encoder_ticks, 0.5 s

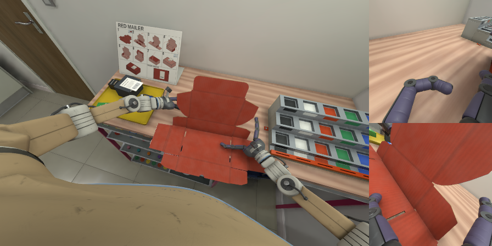R joints 19 26 -60 62 10 24 101, 482 -124 932, 72 67 -16, 67 -62 42, 126, tips 0 -100 128, 0 102 129. L joints 38 27 -58 53 -15 16 138, 571 168 948, 65 -65 -40, -66 -74 14, 61, tips 0 100 128, 0 22 97. Torso joints 674. Base. Head 17 57. Camera 81 22 1529, 51 16 -84, 29 -96 0
2267,2344,1365,2758,2162,2323,3197,126,0,-100,128,0,102,129,2478,2358,1388,2652,1876,2227,3615,61,0,100,128,0,22,97,674,0,0,2048,2243,2699

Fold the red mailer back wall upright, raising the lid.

2325,2346,1320,2723,2109,2326,3164,126,0,-109,118,0,103,128,2397,2421,1403,2792,1934,2225,3545,56,0,93,136,0,22,97,673,0,0,2048,2242,2699
